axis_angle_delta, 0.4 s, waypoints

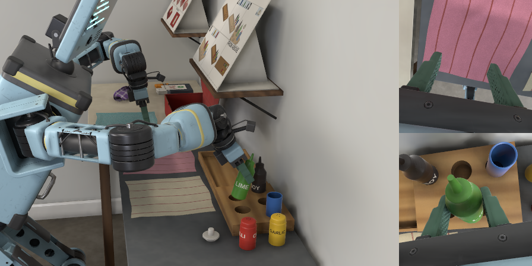R 637 -261 134, 52 6 -85, 11 -99 0, 43. L 392 231 147, 18 1 -98, 0 -100 -1, 66. Base. Camera 259 -1633 798, 16 92 -35, 99 -17 1

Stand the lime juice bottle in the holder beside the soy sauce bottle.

right position: 3.5 1.0 -1.4; rotation: 0.14 -0.97 0.19 16.1; gripper: 3.3
left position: 0.0 0.0 0.0
base: 0.0 0.0 0.0
